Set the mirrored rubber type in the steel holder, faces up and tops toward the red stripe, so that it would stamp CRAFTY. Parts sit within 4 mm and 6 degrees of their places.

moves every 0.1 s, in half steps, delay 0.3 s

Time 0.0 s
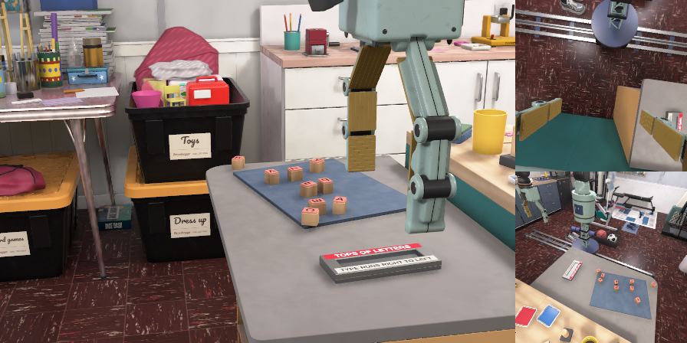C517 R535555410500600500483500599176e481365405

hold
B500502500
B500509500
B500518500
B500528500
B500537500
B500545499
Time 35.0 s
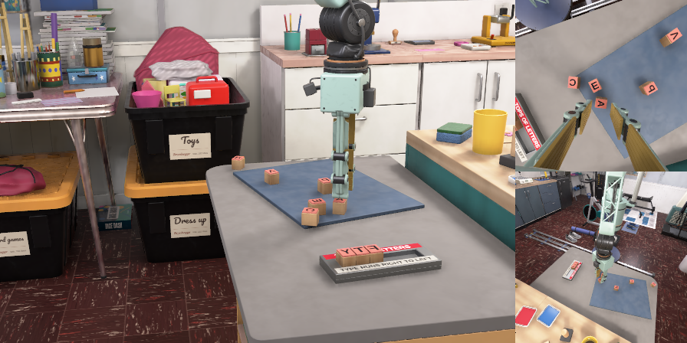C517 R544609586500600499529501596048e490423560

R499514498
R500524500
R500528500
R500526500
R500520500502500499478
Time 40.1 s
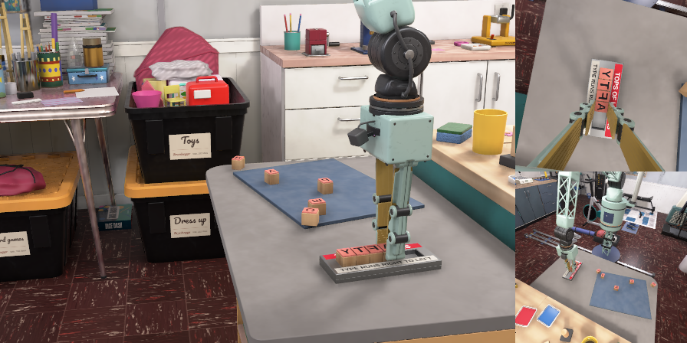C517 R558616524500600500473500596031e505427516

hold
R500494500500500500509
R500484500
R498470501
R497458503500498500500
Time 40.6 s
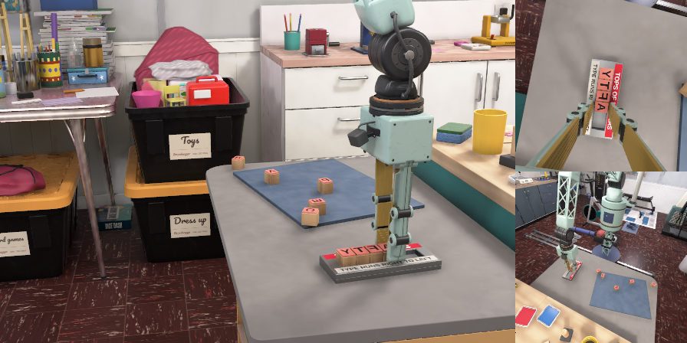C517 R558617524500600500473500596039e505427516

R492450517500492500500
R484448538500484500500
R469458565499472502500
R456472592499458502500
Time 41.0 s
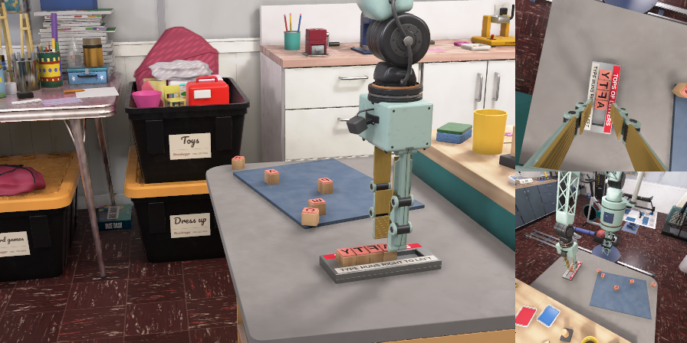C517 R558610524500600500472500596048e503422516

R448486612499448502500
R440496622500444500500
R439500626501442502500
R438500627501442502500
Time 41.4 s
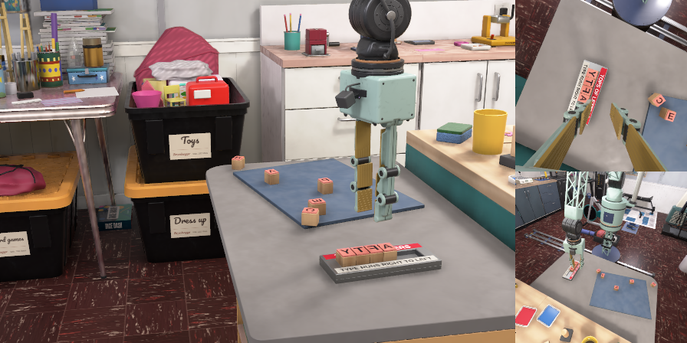C517 R552602536500600500454500589048e498413525

R440500628502442501500
R438500629502442501500
R439502626503442503500
R439500626501442504500
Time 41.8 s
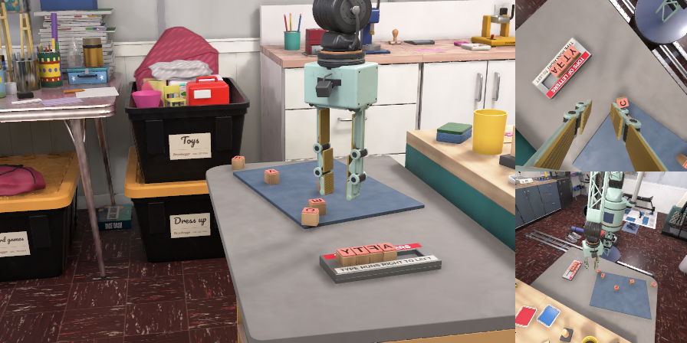C517 R538602565501600499419501558048e491411545

R439500626502442501500
R438500629502442501500
R438502629502442501500
R440502628503442503500
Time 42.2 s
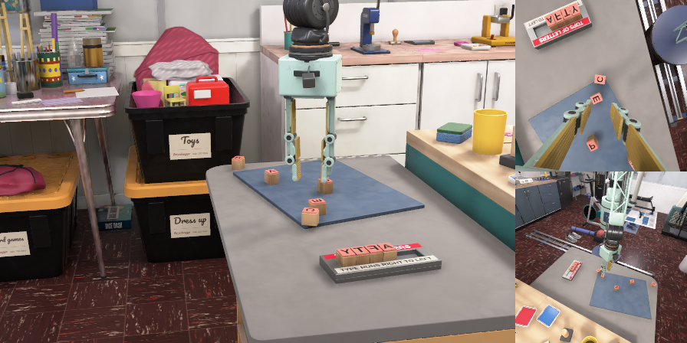C517 R525602591500600498402501520048e482410564

R438500629503440503500
R439500626502442501500
R440500628504442501500
R438500629504442501500
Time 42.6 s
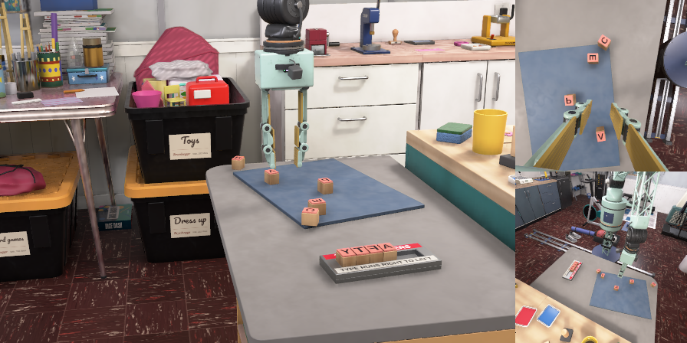C517 R512602618500600498403500477048e470412583

R439504626502442501500
R438512629502442501500
R441522626502444501500
R443528619504446501500
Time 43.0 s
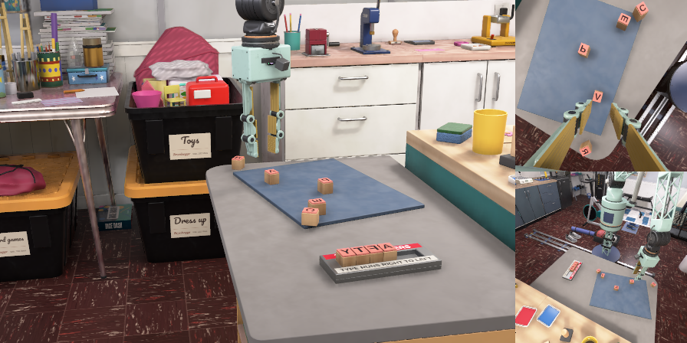C517 R499602644501600499421500439048e458415599

R451530602504454501500
R463528578504464501500
R477524550504478501500
R491518526504490501500
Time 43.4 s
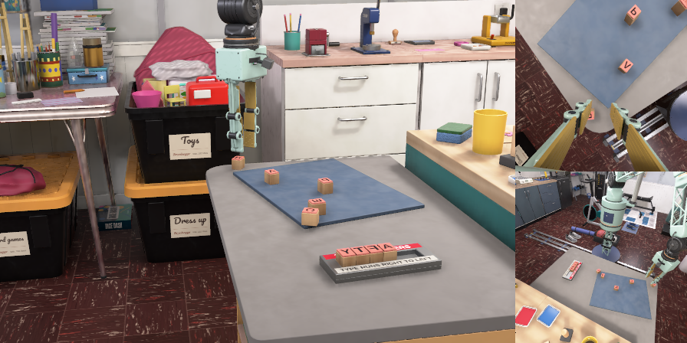C517 R486606670500600498452498413048e447424615

R498512509
R501504502504500501500
R499502498
hold
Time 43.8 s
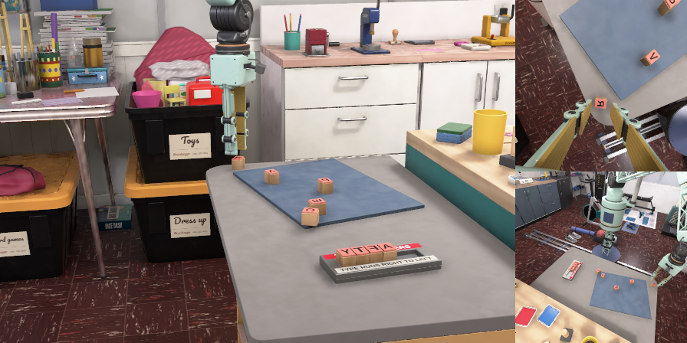C517 R482611679500600498465498406048e442432622

R502500499
hold
hold
R500506500
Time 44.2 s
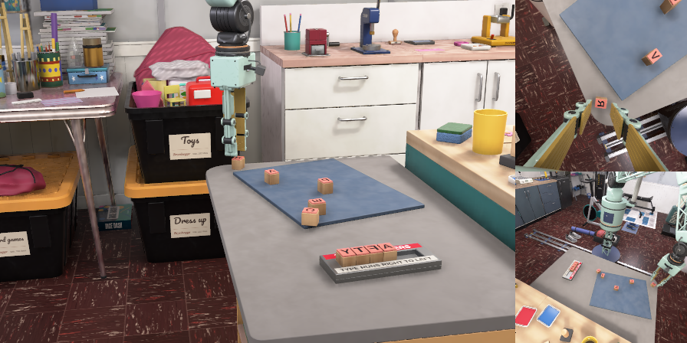C517 R482611679500600499465500406048e442432621

R500514500
R502524499
R502528499
R500526500
R500522500502500499478
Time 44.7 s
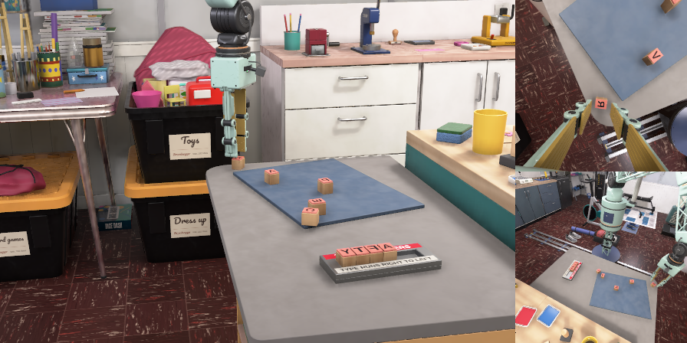C517 R482612679500600500465500406048e443433622

R500512500
R500506500
R500502500500500500500
hold
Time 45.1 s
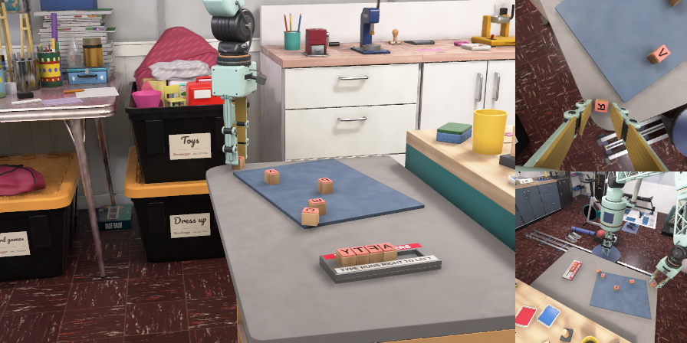C517 R482618679500600500465500406048e443437623

hold
hold
hold
R500490500
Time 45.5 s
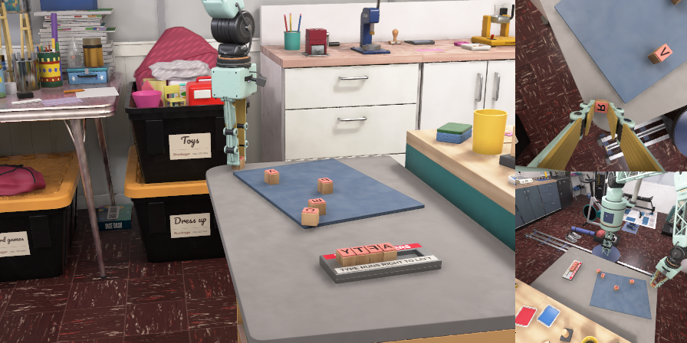C517 R482618679500600500465500406031e444437623

R500478500
R503460495500502500500
R506450486500506500500
R518444463498516501500
R532446440499528502500
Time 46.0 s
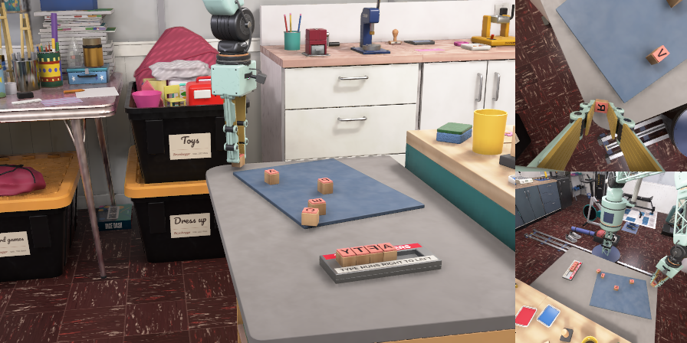C517 R482616679500600500465500406031e443436622

R549458412499542502500
R558472393499550502500
R562488379499554502500
R566496376496556501500
